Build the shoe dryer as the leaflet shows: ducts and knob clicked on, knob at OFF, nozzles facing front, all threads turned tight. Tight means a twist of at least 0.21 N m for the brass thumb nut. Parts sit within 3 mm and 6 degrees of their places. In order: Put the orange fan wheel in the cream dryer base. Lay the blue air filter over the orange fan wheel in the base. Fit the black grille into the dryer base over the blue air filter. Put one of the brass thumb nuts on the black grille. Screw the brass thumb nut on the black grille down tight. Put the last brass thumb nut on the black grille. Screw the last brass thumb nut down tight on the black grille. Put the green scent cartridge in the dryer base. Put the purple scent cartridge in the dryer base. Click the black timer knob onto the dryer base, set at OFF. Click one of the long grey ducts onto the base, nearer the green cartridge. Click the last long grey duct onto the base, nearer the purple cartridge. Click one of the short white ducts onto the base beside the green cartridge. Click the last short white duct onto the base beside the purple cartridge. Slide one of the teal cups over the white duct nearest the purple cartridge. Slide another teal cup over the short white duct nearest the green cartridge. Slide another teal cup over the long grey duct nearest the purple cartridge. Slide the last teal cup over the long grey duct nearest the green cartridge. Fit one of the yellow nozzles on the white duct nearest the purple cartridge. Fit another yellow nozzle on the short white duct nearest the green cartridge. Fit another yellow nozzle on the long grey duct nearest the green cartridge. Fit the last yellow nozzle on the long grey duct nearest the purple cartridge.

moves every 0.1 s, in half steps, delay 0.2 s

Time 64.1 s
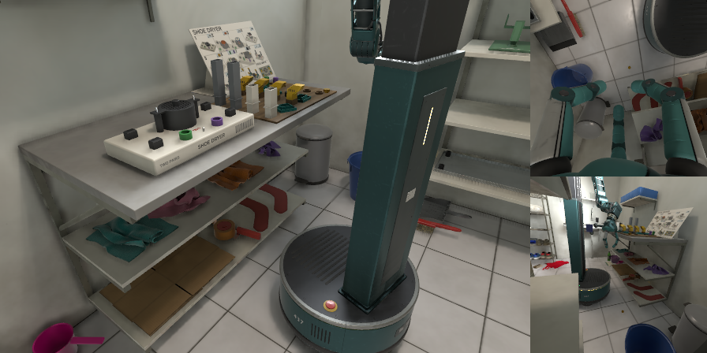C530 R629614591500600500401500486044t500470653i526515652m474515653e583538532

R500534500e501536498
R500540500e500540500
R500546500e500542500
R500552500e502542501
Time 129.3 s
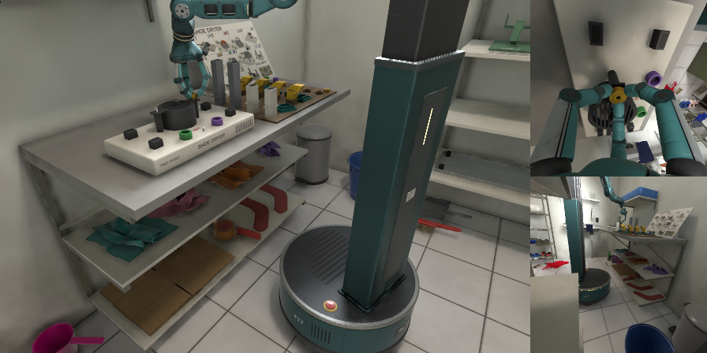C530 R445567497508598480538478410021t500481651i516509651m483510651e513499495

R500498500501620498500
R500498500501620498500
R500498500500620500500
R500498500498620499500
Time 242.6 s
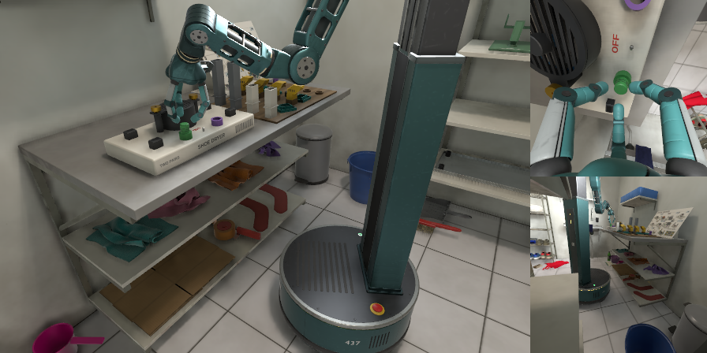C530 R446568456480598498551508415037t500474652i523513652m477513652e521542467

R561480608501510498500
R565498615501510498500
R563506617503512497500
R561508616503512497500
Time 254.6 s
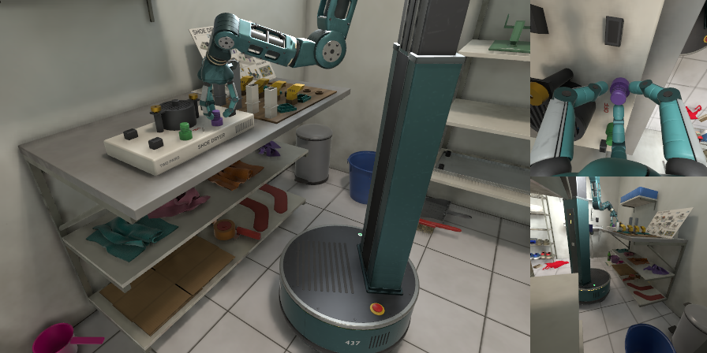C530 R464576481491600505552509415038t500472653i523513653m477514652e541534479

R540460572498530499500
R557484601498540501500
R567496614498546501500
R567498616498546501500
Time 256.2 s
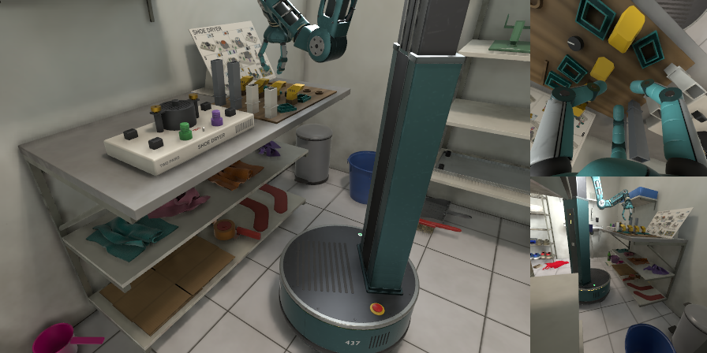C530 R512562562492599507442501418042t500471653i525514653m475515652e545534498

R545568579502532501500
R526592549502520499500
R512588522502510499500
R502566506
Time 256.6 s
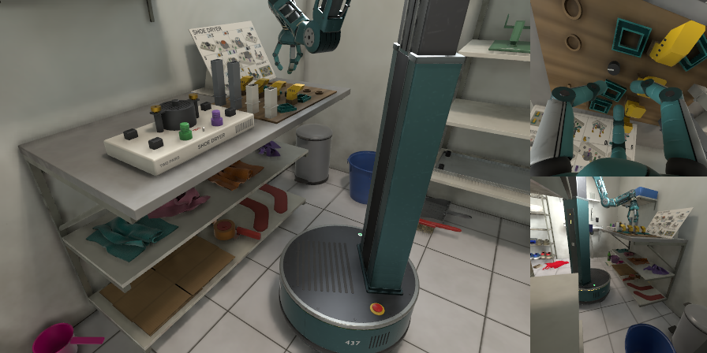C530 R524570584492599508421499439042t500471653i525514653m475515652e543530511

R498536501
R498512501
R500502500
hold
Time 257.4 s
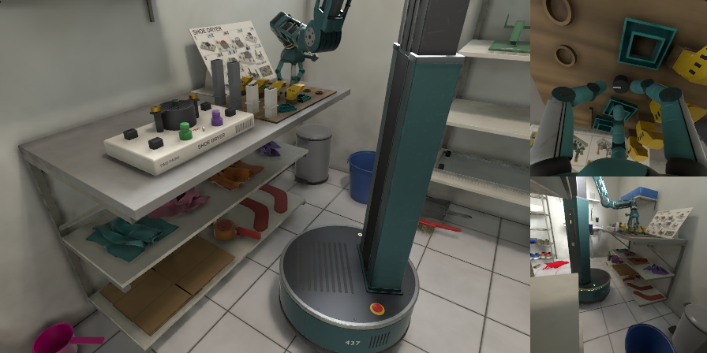C530 R526585586493599510419500442042t500471653i525515653m475515652e544530511

R498530501
R500518500
hold
hold
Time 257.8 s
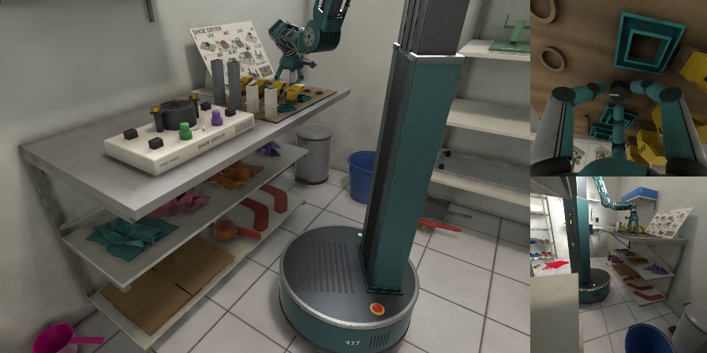C530 R525591586493599509418500443042t500471653i525515653m475515652e543530511

R500500500t500503500i497498500m502499500
Rt500509500i492496500m507496500
Rt500512500i490494500m510494500
Rt500503500i498499500m502499500
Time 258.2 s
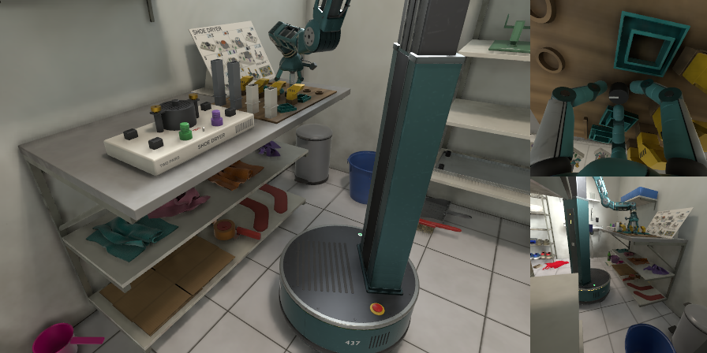C530 R525592586493599510418500443039t500473653i524514653m476514652e543530511

Rt500509495i487493493m512493494
Rt500521488i473484481m526485483
Rt500531481i463479470m536479471
hold
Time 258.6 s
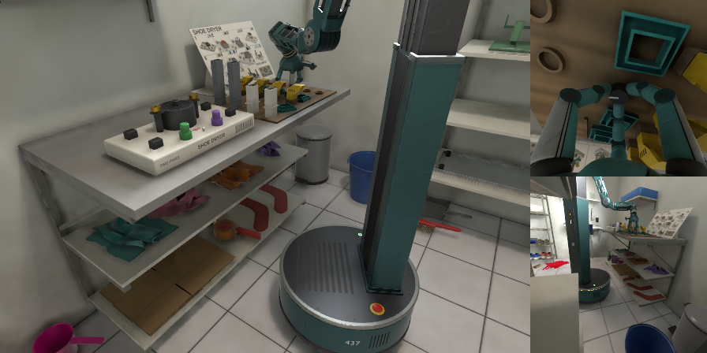C530 R525592586493599510418500443026t500479652i518511652m481511652e543530512

Rt500529482i465480472m535480473
Ri464479472
hold
hold
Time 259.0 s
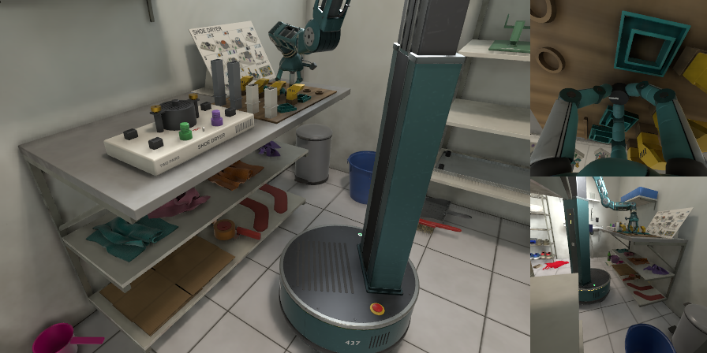C530 R525592586493599510418500443024t500480651i518510651m482510651e543530511

R500476500
R499448498
R499424498
R496408493500498500500
R482398472500490500500
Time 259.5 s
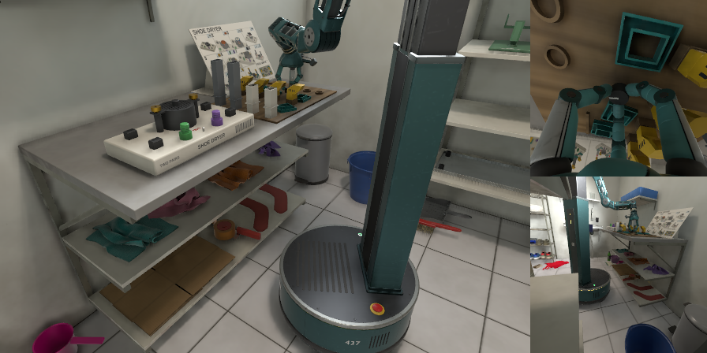C530 R525587586493599510418500443024t500480651i518510651m482510651e544530511

R468404444500480500500
R451434414500472500500
R440466394498466499500
R433490384498462499500
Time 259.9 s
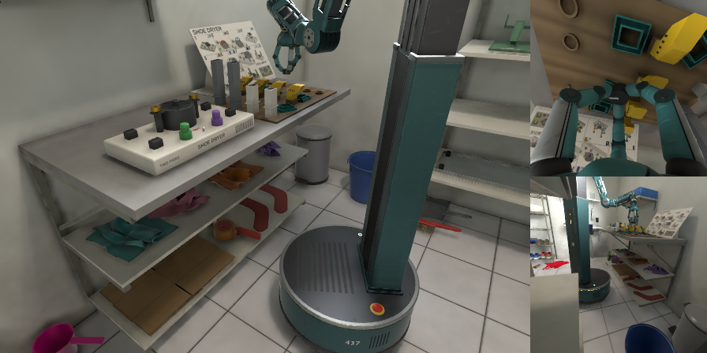C530 R521566580492599510422500437024t500480651i518510651m482510651e543531509

R432498382498460501500
R432502382498460501500
R433502384498460501500
R433502384498460501500
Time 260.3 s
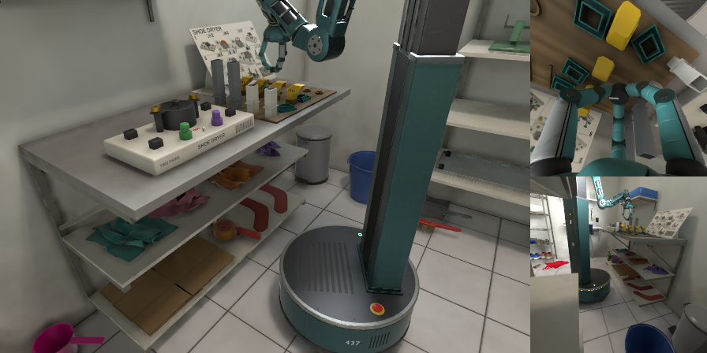C530 R508562557490599508442501419024t500480651i518510651m482510651e545534496

R430500382498460501500
R430500382498460501500
R432502382498460501500
R432502382498460501500
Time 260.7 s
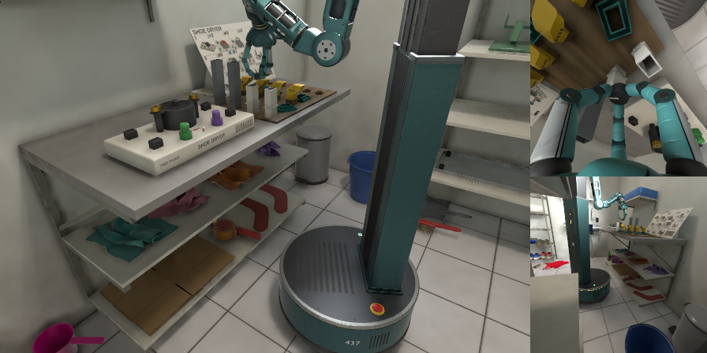C530 R493562532489599505467501405024t500480651i518510651m482510651e547535488

R430502382496460501500
R430502382496460501500
R430502382498460501500
R430500380499460502500
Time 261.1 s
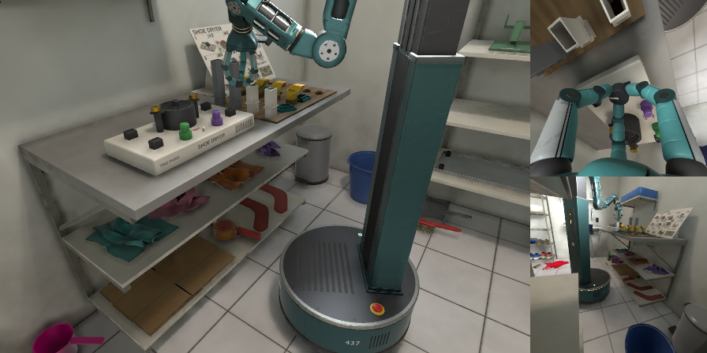C530 R479561507488599501496501400024t500480651i518510651m482510651e543535484

R430504382498460501500
R435522391498462501500
R443544406498468501500
R464562435498478501500
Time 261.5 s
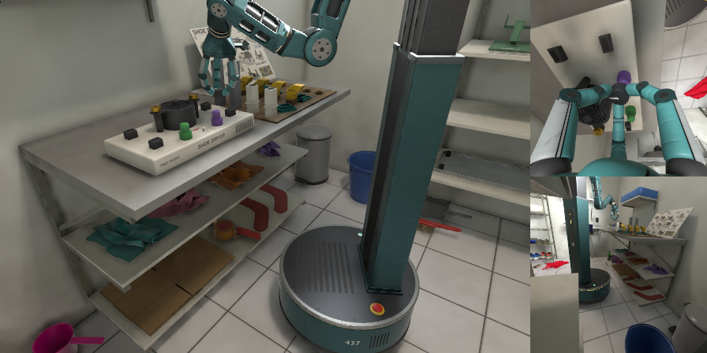C530 R465562482489599498525501403024t500480651i518510651m482510651e534533478

R483566467498488501500
R495544489
R499518498
R500504500499500502500
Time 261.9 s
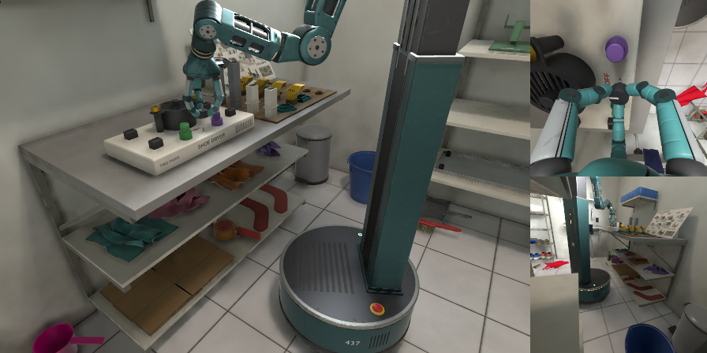C530 R456573468490599496541500409024t500480651i518510651m482510651e530531474

hold
R499502498501500502500
R500510500502502508500
R500520500506504515500
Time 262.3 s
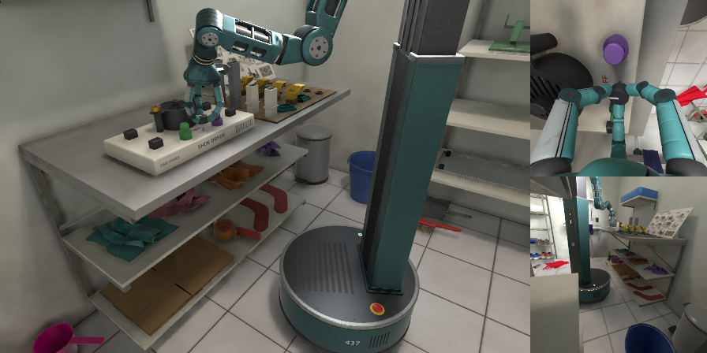C530 R456575467489599495541500409024t500480651i518510651m482510651e531531474

R500524500505504511500
R500520500
R500512500
hold
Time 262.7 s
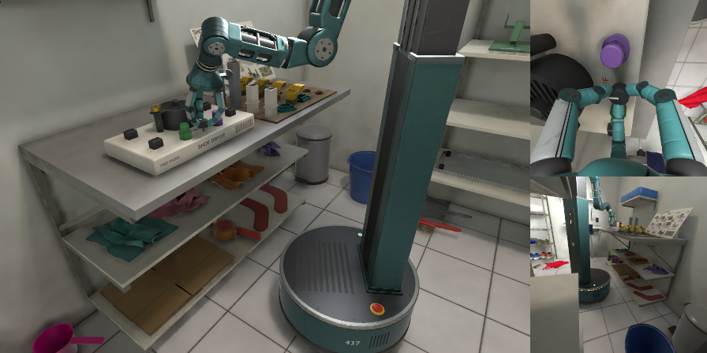C530 R456579467482598498539506408024t500480651i518510651m482510651e534533474

hold
R500496500500500500500
R500488500
R500480500
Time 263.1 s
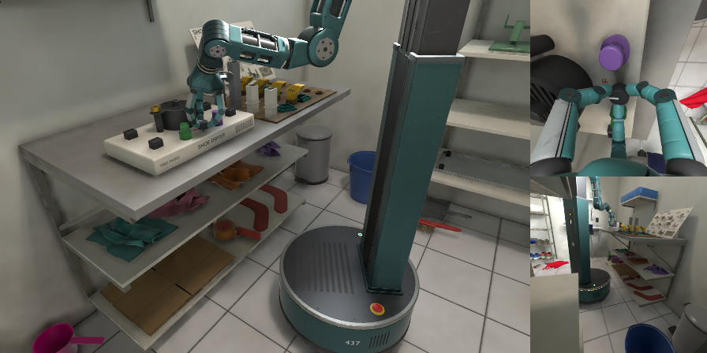C530 R456579467481598499539506408024t500481651i518510651m482510651e535533474

R500478500
hold
R500496500
hold
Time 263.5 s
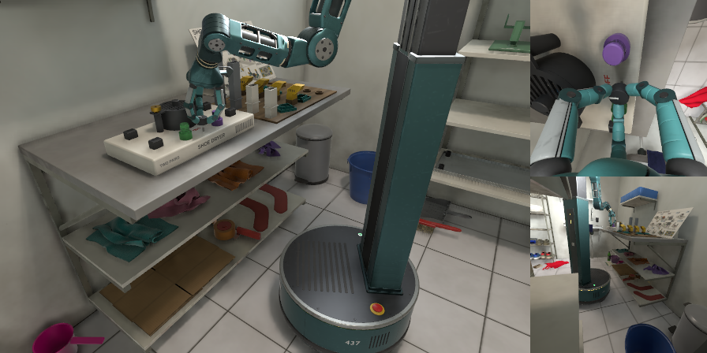C530 R456576467481598499539506408024t500481651i518510651m482510651e534533474

hold
R500510500500502500500
R500520500
R500522500
R500518500
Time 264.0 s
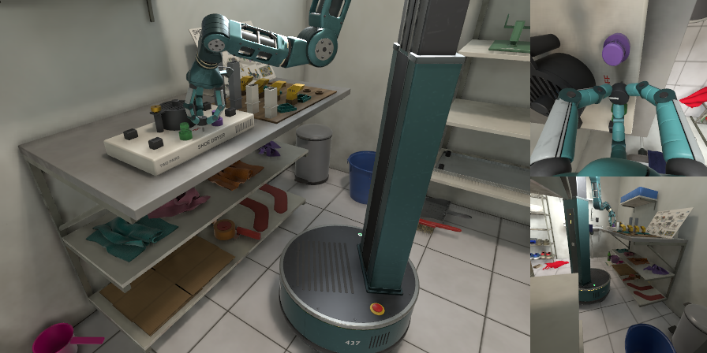C530 R456577467481598499538506408024t500481651i518510651m482510651e534532474

R500512500
hold
hold
R496504501
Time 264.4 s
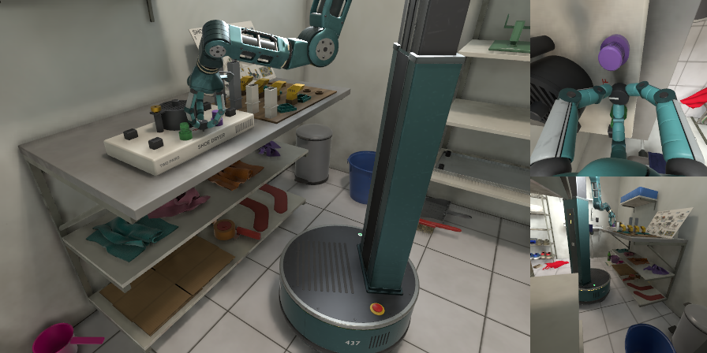C530 R456579467481598499538506408024t500480651i518510651m482510651e535532474

R497498503
R497496503501500502500
hold
R496498501
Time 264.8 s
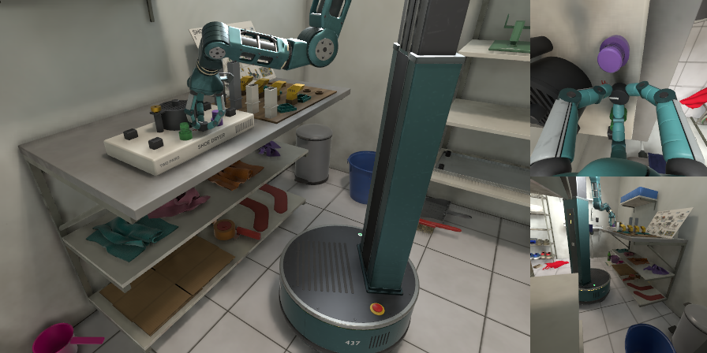C530 R456580467482598499538506408024t500481651i518510651m482510651e535533474

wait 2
R498506501
R498516501t500528483m535481473
R498520501
R498518501
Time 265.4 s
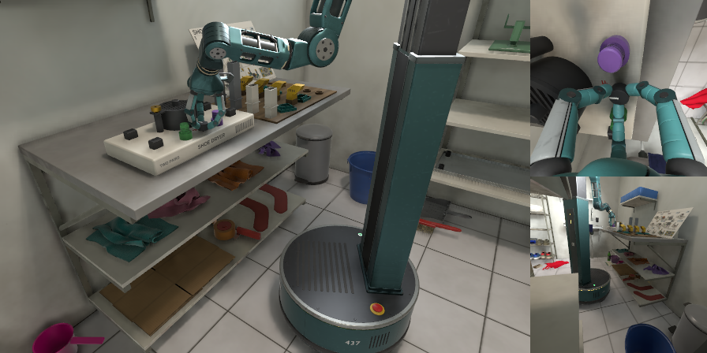C530 R456581467481598499538506408024t500481651i518510651m482510651e535533474

R498524501
R496528501
hold
R496526501
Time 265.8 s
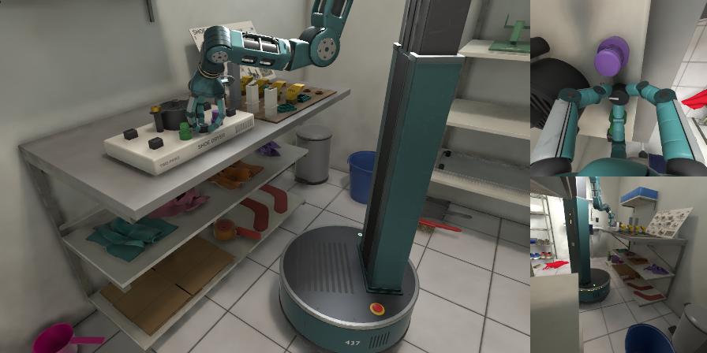C530 R456582467480598499538507408024t500481651i518510651m482510651e535533475

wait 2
R496516501
R498508501
R498502501
R498496501
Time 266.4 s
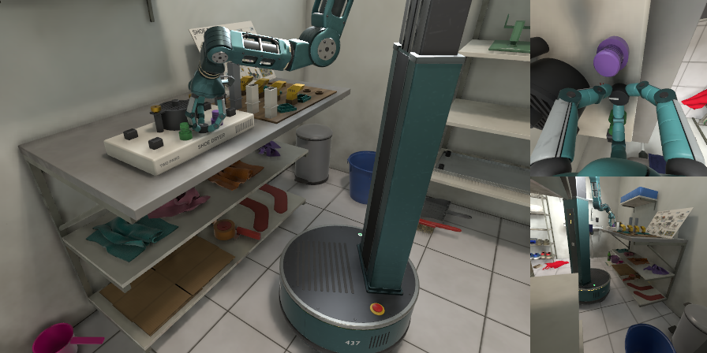C530 R456582467480598499538507408024t500480651i518510651m482510651e535533474

R498494501
R498492501
hold
R498492501
hold
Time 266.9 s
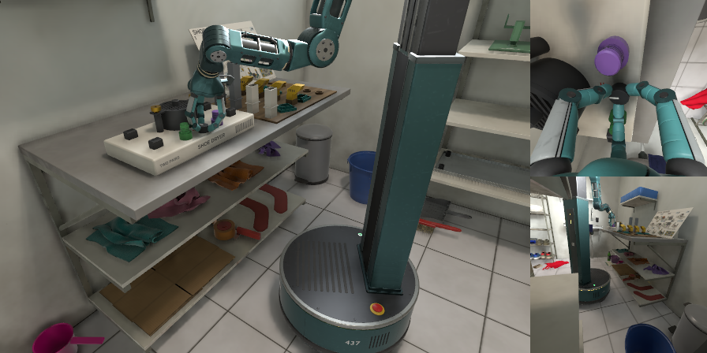C530 R456582467481598499538506408024t500481651i518510651m482510651e535533475

hold
Rt500515493i479488488m519489489
Rt500499500i499500500m501500500
Ri501500500m499500500
Rt500499500i501500500m499500500
Rt500498500i500500499m499501500
Rt500497500i500500499m498501500
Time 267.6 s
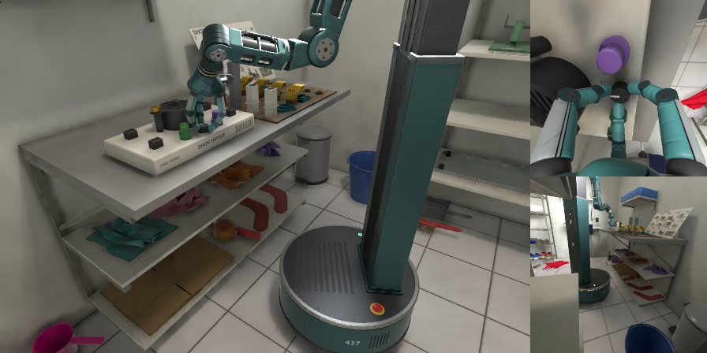C530 R456581467481598499538507408029t500479651i522512653m481511651e535533475

Rt500494500i503502499m495503500
Rt500494501i504502499
Rm496502501
Ri501501500
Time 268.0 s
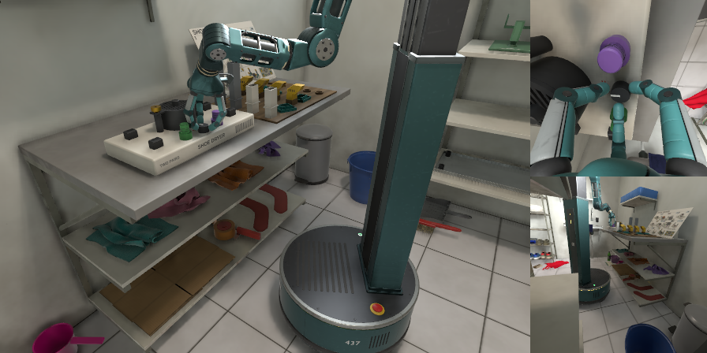C530 R456581467481598499538507408036t500474651i524514652m478513651e535533474

Rt500499500m498501501
Rt500499500
hold
Rm498501500
hold
R500486500t500497500i502501500m496503500
R500464500m495503501
R503442518t500498500
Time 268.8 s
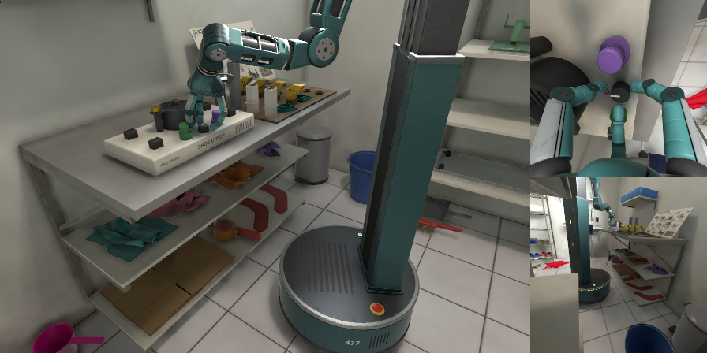C530 R456581467481598499538506408042t500471652i526515652m475514652e535533475

R510432551498500499500m499500500
R518434588493500498500m501499500
R523444614493500498500
R527452627493498498500
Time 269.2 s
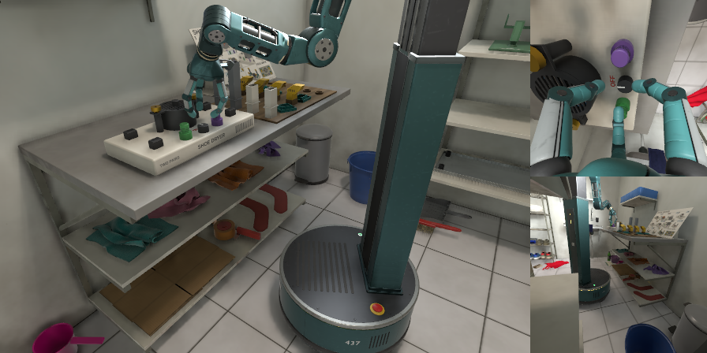C530 R457570472481598498538506408048t500468652i527516652m471517653e535533476

R527454629493498498500
R525454630493498498500
R525454628493500498500
R525454630493500498500
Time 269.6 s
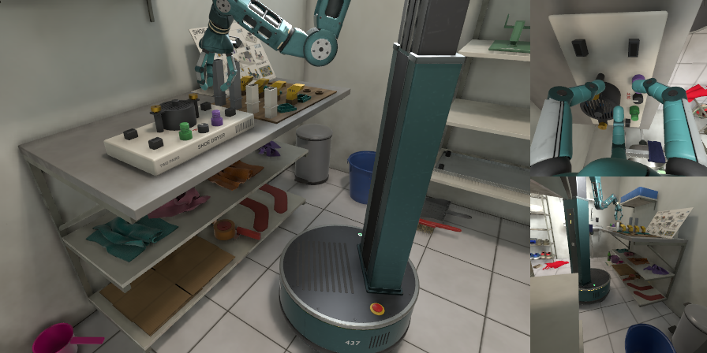C530 R461560494482598493539500408048t500468652i528516652m472516653e537534484

R527454629493498498500
R527456629493498498500
R526456626493500498500
R520476604495500497500
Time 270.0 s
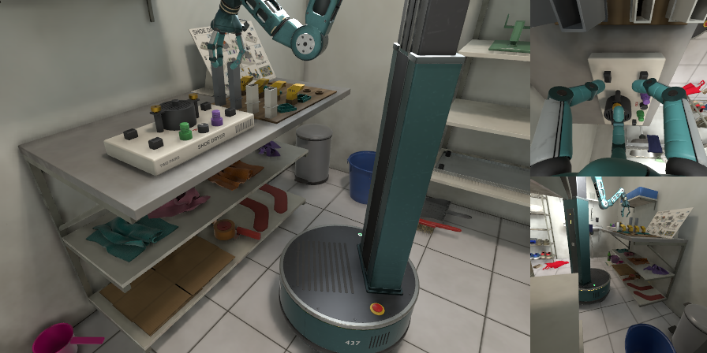C530 R468549525484598485540493409047t500468652i528516652m472516653e532531495

R515510569498500499500
R507526533498500501500
R503516510500500500500
R500504500
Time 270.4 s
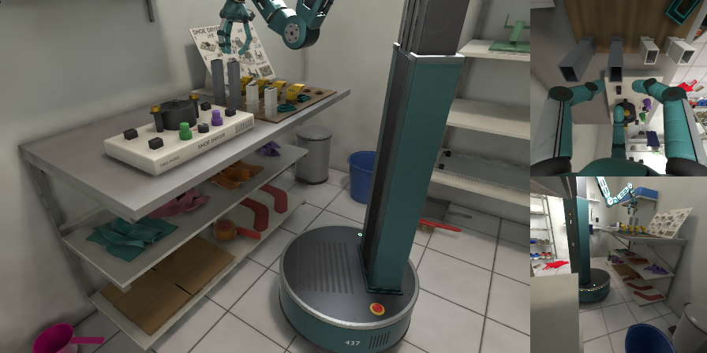C530 R472545547486597481540488409047t500468652i528516652m472516653e528527508

hold
hold
R499516502
R497534503500502500500
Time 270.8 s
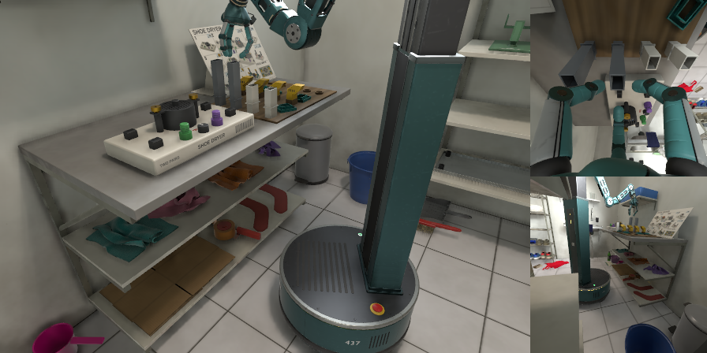C530 R473547548486597481541488409047t500468652i528516652m472516653e529527508

R498546501
R499552498
R500556500
R500552500
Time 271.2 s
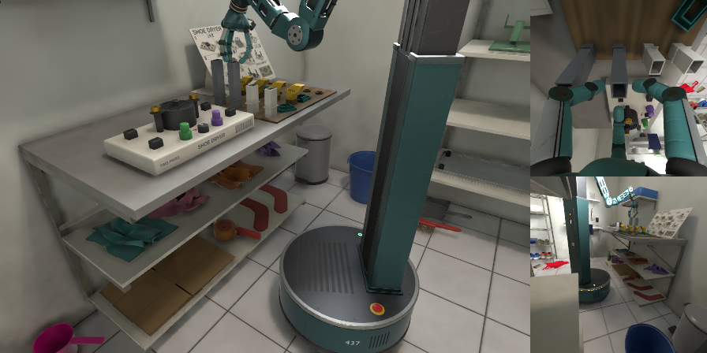C530 R472553549486597481540488409047t500468652i528516652m472516653e530528507

R500542500
R500532500
R502518499
hold
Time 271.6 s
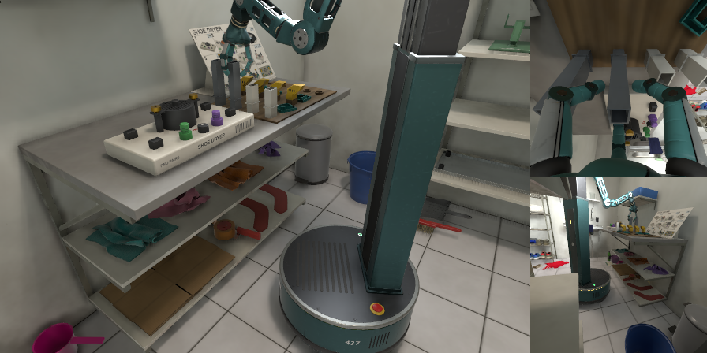C530 R472564549486597480540488409047t500468652i528516652m472516653e534530504

hold
hold
Rt500502500i498499500m503498500
Rt500508500i494496500m508496500
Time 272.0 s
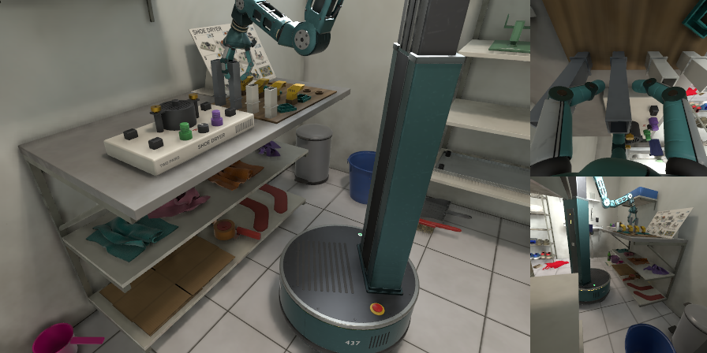C530 R472566549485597481540488409047t500468652i528516652m472516653e534530503

Rt500511500i490495500m511494499
Rt500512500i490494500m511494499
Rt500505500i492495500m505497500
Rt500505497i493496496m508496496
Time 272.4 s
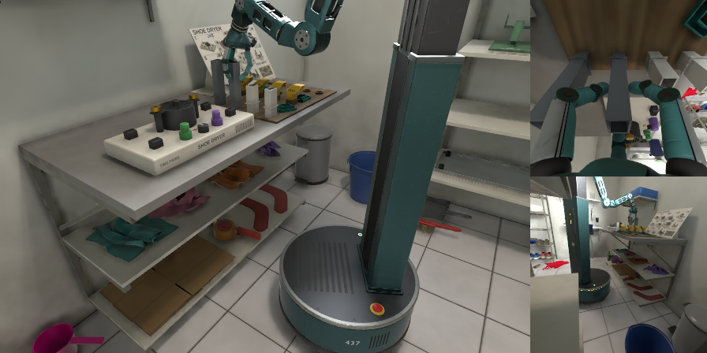C530 R472566549485597481540488409031t500477653i521512652m480512653e534530503

Rt500518490i478487486m523487485
Rt500529482i466480473m535480473
Rt500531481i464479471m535480471
Rm534480473
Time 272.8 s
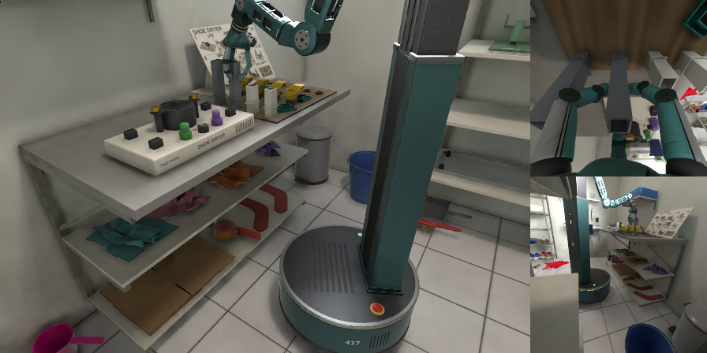C530 R472566549485597481540488409026t500478652i519511652m483510651e534530503

hold
Rm533481474
hold
R499496498
R500476500
R498450501
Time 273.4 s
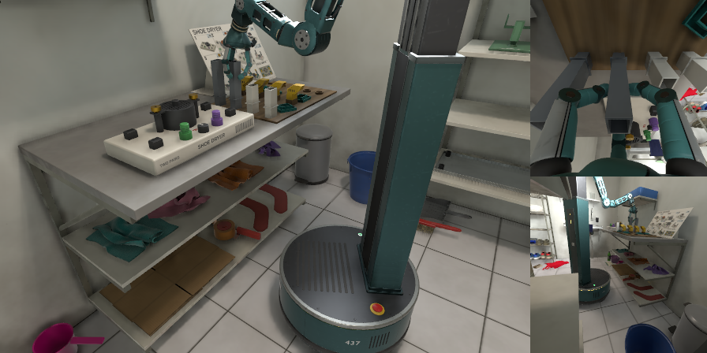C530 R472566549486597481540488409024t500479651i519511651m484509651e534530503

R495424497
R489410489
R463412464
R437424438
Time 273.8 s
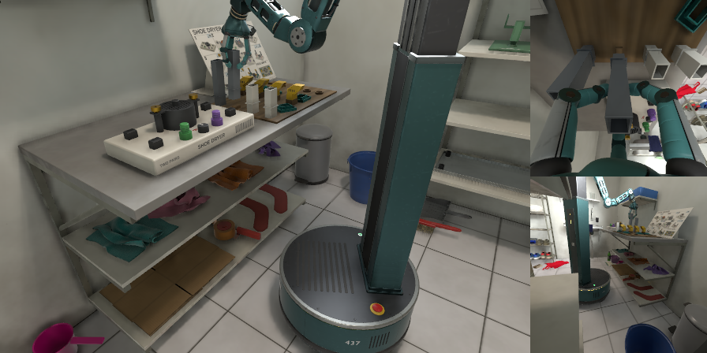C530 R472554548485597481540488409024t500479651i519511651m484509651e532529505

R415450418
R406474408
R405486404500498500500
R406486401
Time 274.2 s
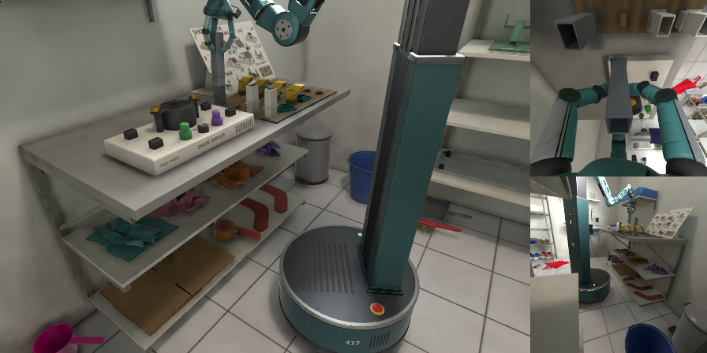C530 R458540535485597481540488409024t500479651i519511651m484509651e520524505

R412486400i465478472m533481475
R416486397i465478472
R418484392498498501500i465478472
R424484390i465478472
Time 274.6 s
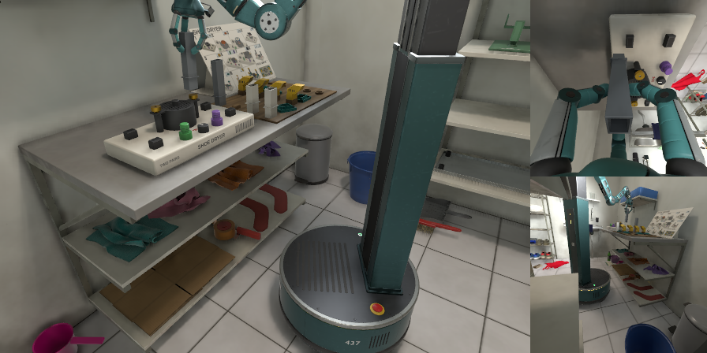C530 R438538513486597481540488409024t500479651i519511651m484509651e507518497

R429484387i465478472
R435484383i465478471
R439484382i465478472
R442488381i465478472
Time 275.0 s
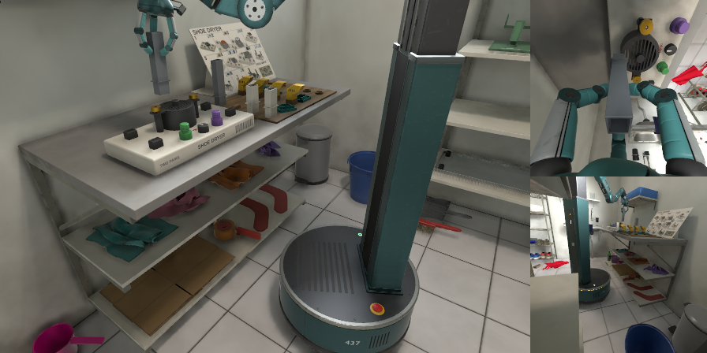C530 R422534489486597480541488410024t500479651i519511651m484509651e496510485

R447506384501498502500i465478472
R455528398i465478472m532481476
R473552433i465477472
R487562468i465477472
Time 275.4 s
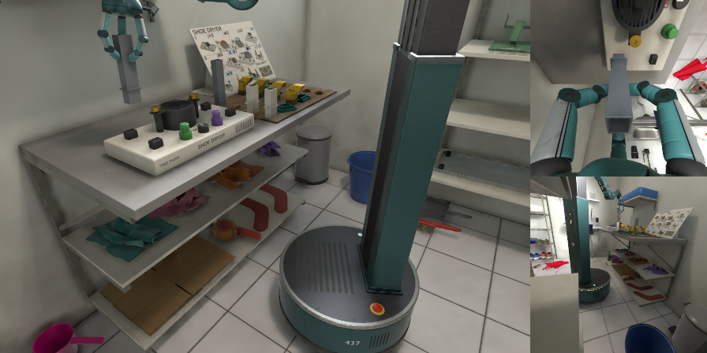C530 R410534464486597481542488410024t500479651i519511651m484509651e487498472

R496544493i465477471
Ri465477471
Ri465477471
Ri466477471
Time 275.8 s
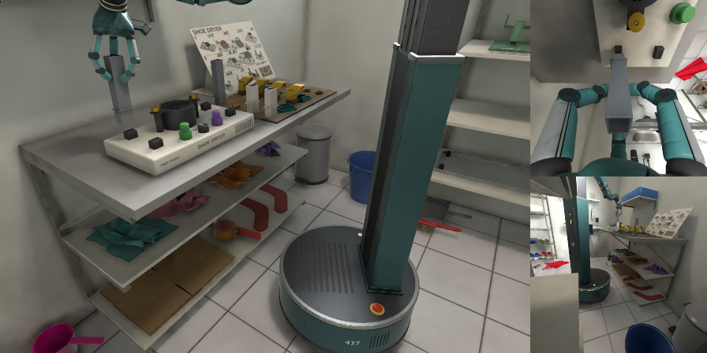C530 R407544457486597481542488410024t500479651i519511651m484509651e486495467

R499502498i466477471
R497512497505502495500i466477471
R495520497510502491500i466477471
R495524497509500493500i466477471
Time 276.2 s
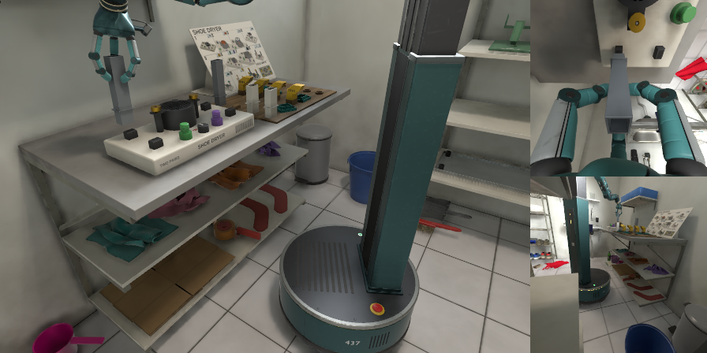C530 R407545457486597481542488410024t500479651i519511651m484509651e486496467

R499528498i466477471
R502524499i466477471
R502516499i466477471
R500508500i466476471
